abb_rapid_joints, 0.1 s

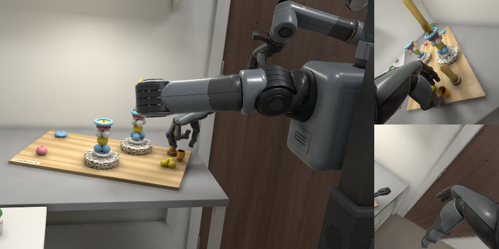R joints 101 38 -65 96 -110 93 -103, 498 86 1091, 0 0 -100, 100 0 0, 96, tips 17 -13 122, 29 106 123, 6 107 125, -18 107 121. L joints 27 77 -44 135 50 -116 145, 430 338 874, -1 -1 -100, -4 -100 1, 39, tips 17 -19 123, 26 -75 125, 6 -75 125, -13 -40 67. Torso joints 606. Base. Camera -884 686 1382, 92 -25 -31, -22 -97 11
T_ROB_R: MoveAbsJ [100.6,37.9,-65.4,95.7,-109.7,92.6,-102.7], vmax, fine, tool0;
T_ROB_R: g_MoveTo 96.0;
T_ROB_R: Set_thumb [16.8,-12.7,121.9];
T_ROB_R: Set_index [29.1,106.0,123.5];
T_ROB_R: Set_middle [5.6,107.0,124.6];
T_ROB_R: Set_ring [-18.0,106.8,121.1];
T_ROB_L: MoveAbsJ [26.7,77.3,-44.3,135.4,50.2,-115.5,144.9], vmax, fine, tool0;
T_ROB_L: g_MoveTo 38.9;
T_ROB_L: Set_thumb [16.8,-19.2,123.4];
T_ROB_L: Set_index [26.1,-74.6,124.7];
T_ROB_L: Set_middle [5.6,-74.6,124.5];
T_ROB_L: Set_ring [-13.1,-40.2,67.2];
Set_torso [605.8];
Set_base [0.0,0.0,0.0];

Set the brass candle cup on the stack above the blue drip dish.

T_ROB_L: MoveAbsJ [26.6,77.0,-44.7,135.0,49.6,-115.2,144.8], vmax, fine, tool0;
T_ROB_L: g_MoveTo 39.1;
T_ROB_L: Set_thumb [16.7,-19.1,123.4];
T_ROB_L: Set_index [26.0,-74.9,124.7];
T_ROB_L: Set_ring [-13.1,-40.2,67.3];
